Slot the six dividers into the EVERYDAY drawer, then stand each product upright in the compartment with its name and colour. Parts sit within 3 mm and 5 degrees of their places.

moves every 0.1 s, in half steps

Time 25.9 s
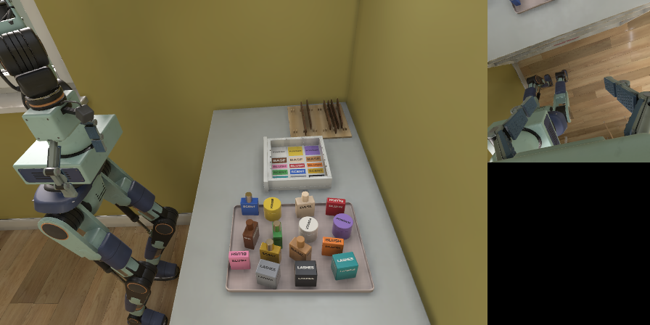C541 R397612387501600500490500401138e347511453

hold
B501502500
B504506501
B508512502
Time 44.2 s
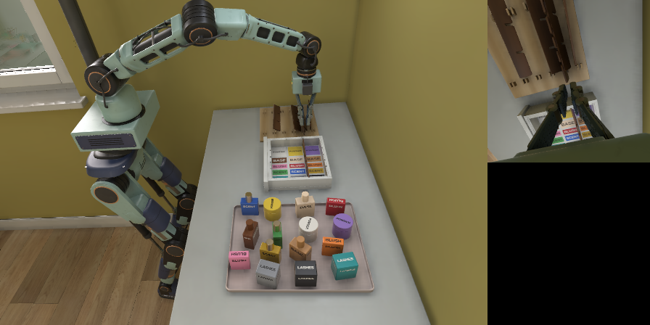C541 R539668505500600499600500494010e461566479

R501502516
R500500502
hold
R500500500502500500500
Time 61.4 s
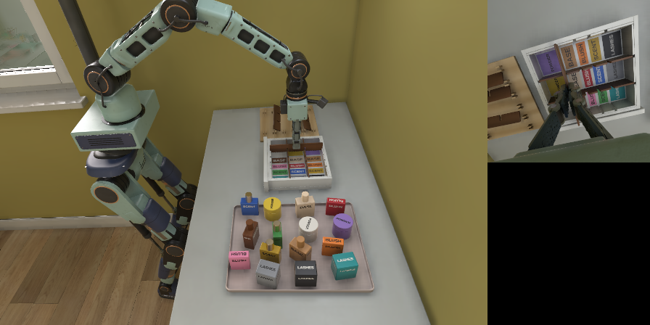C541 R527671473501600500494500400003e452553471

R500512500
R500512500
R500512502
R500512502
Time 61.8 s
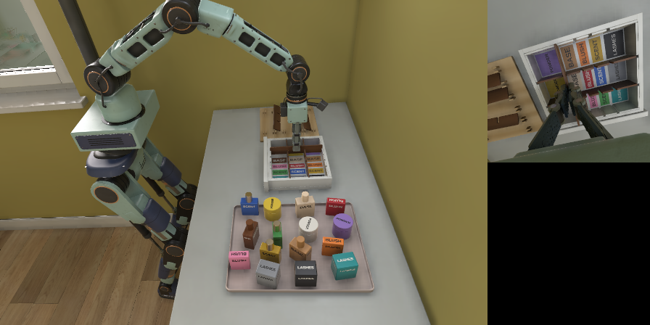C541 R527673473501600500494500400003e453554471

R500512500
R500510500
R500510500
R500510500
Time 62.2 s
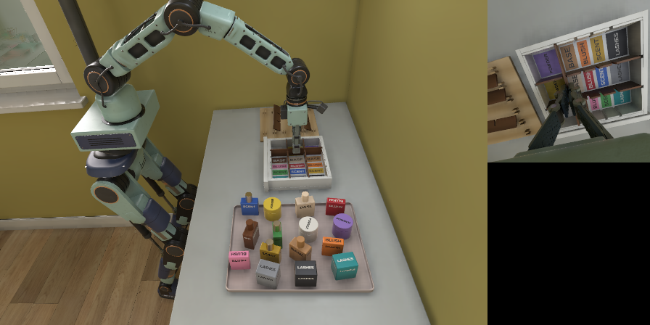C541 R527676473501600500494500400003e454556471

R500510500
R500508500
hold
hold
R500500500
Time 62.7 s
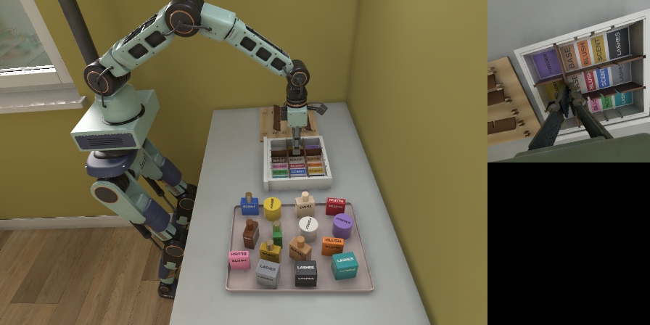C541 R527677473501600500494500400003e454556471

hold
hold
hold
R500500500500500500510
R500500500500500500508
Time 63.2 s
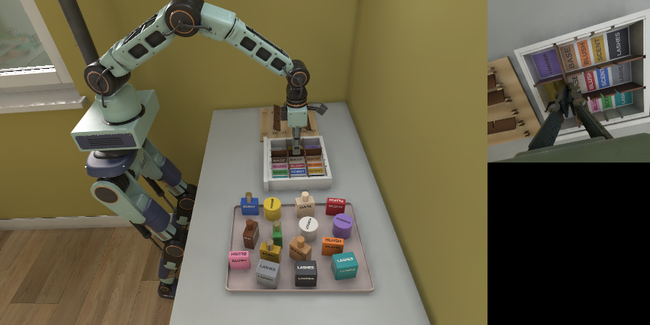C541 R527677473501600500494500400004e454556471

hold
hold
R500494500
R500472500
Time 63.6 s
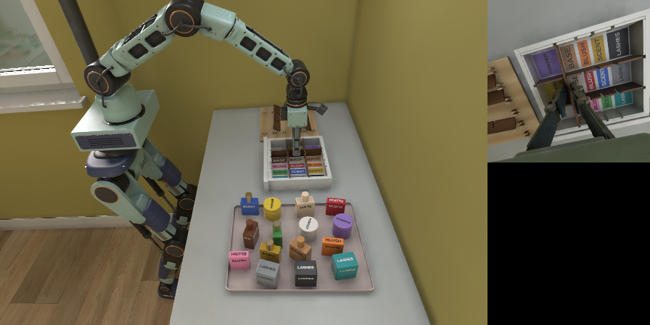C541 R527676473501600500494500400014e454556471

R495454505500492500500
R484454521500476500500
R475468539500460500511
R467486553500444500500
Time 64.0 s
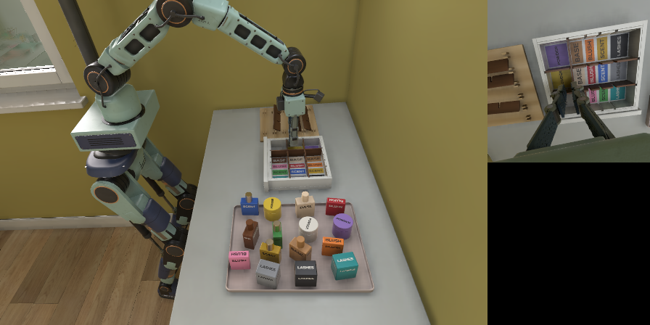C541 R524667477501600500511500401015e450549472

R464502558500434502500
R463510556500432502500
R467510553500432500500
R467508551500434500500
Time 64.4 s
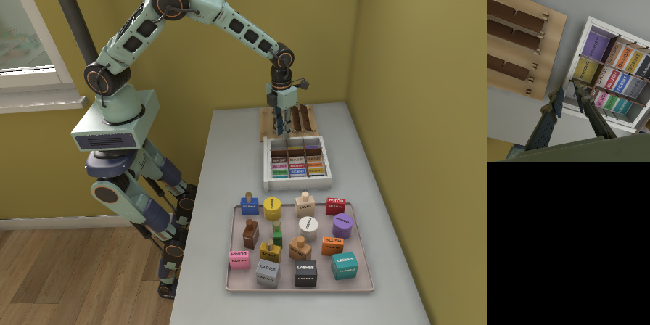C541 R516669489501600500558499418025e447545473

R467508551500432500500
R467510551500432502500
R467512553502434502500
R462512558502434500500e500500498
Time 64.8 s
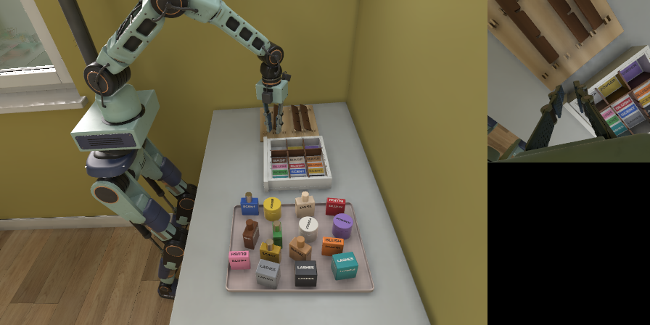C541 R508671501501600501591499458025e446544474

R460510558500438500500e500500502
R465508553500450500500
R475508541500468502500
R488504521500486502500
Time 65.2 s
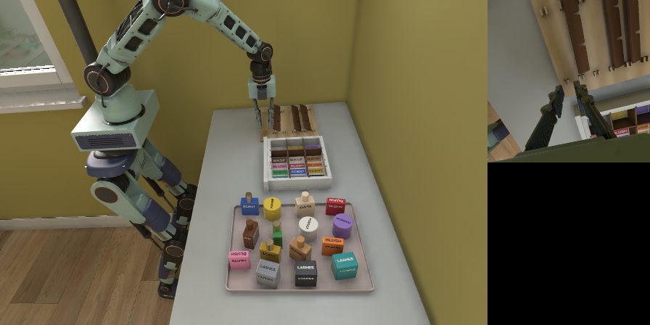C541 R501673512501600500600499494025e446544475

R497502505
hold
hold
R502520500
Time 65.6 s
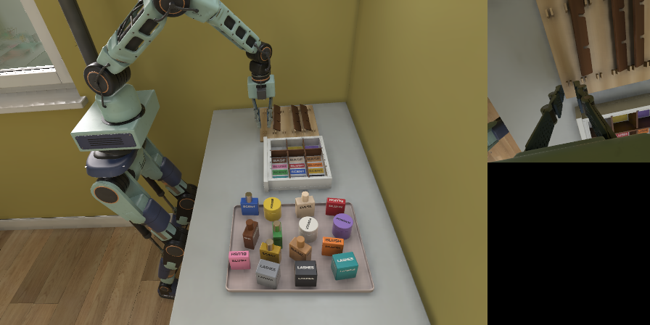C541 R501673513500600501600500495025e447544475

R502540498
R502542498500502500500
R502530500
R500516500
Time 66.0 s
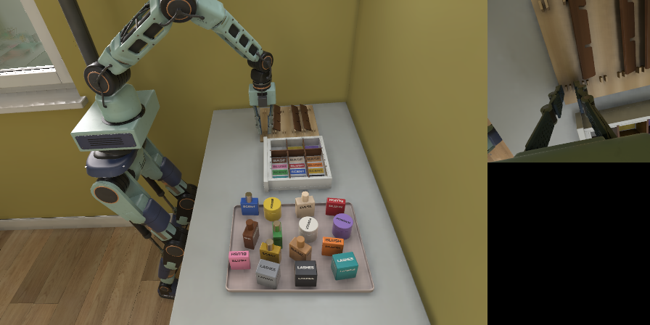C541 R501681513500600501600500494025e450549476

hold
hold
R500500500500500500484
R500500500
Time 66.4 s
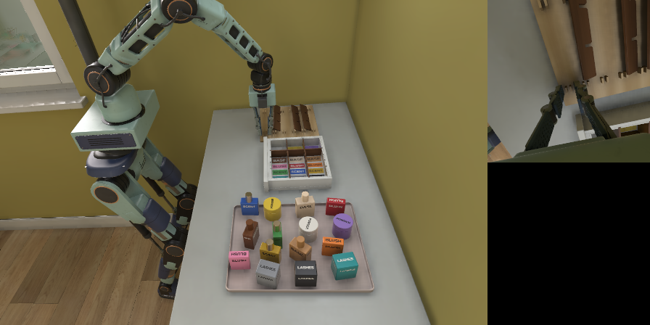C541 R501682513500600501600500494025e451549476

hold
hold
hold
hold
R500500500500500500494
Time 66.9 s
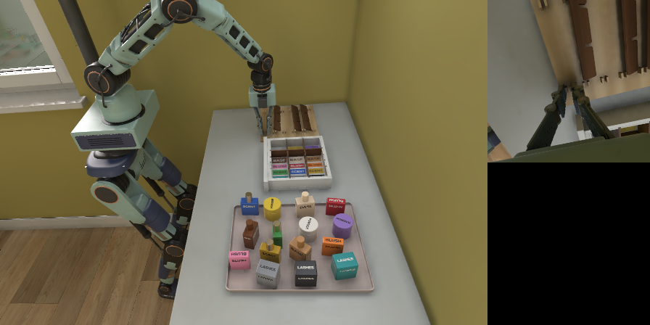C541 R501682513500600501600500494014e451549476

hold
hold
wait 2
R508500499
R516500499
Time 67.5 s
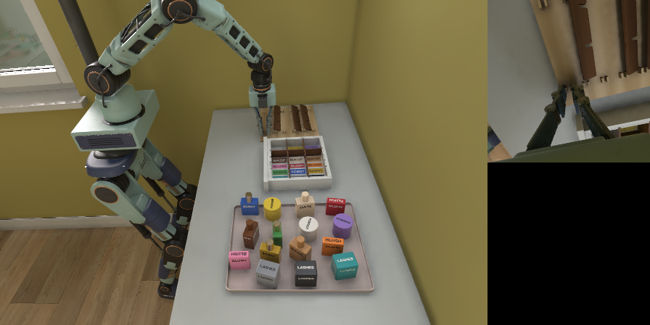C541 R501682513500600501600500495014e451549476

R520500500
R522498500
R526498497
R530500498
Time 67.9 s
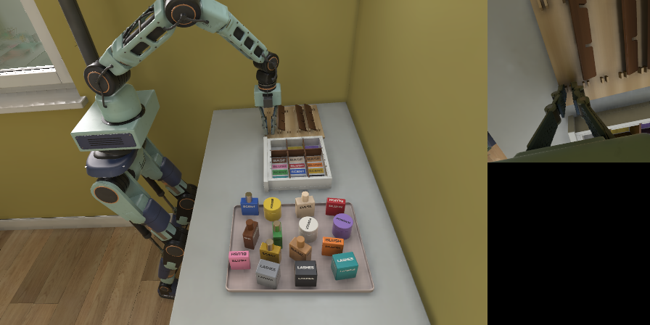C541 R506682512500600501600500495014e453552476

R530500498
R530500498
R532500498
R532500498
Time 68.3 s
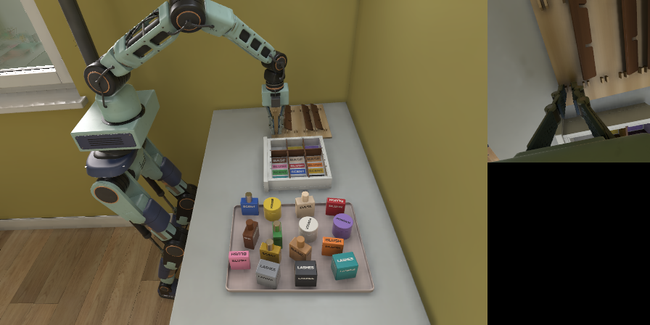C541 R513682512500600501600500495014e455556476

R532500498
R534500498
R534500498
R531500500
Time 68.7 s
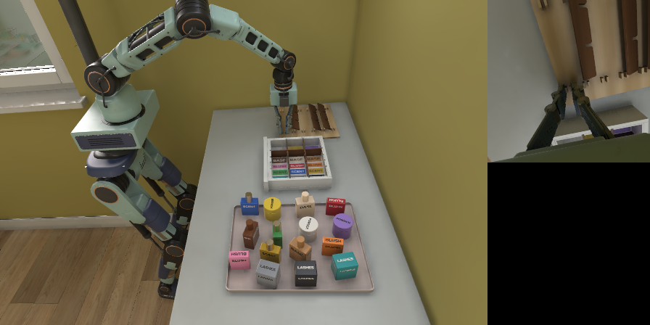C541 R520682511500600501600500495014e458560477

R531500500
R528500499
R526500497
R522500498
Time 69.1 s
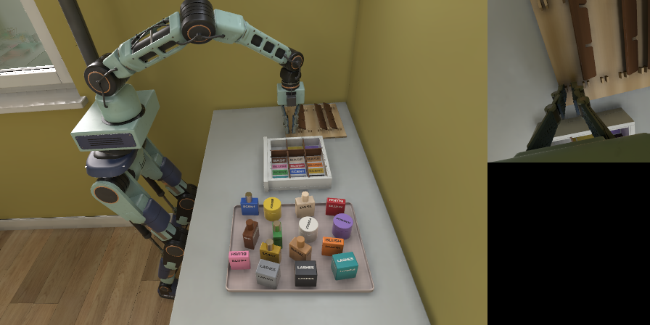C541 R527682511500600501600500495014e460565478

R522500500
R518500501
R510500500
hold
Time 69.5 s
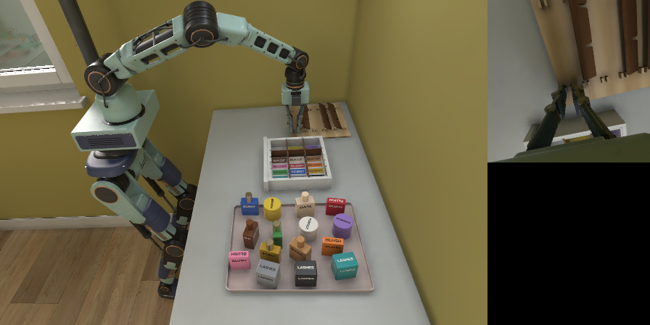C541 R530682511500600501600500495014e461567479

hold
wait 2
R500500500500500500510
hold
hold
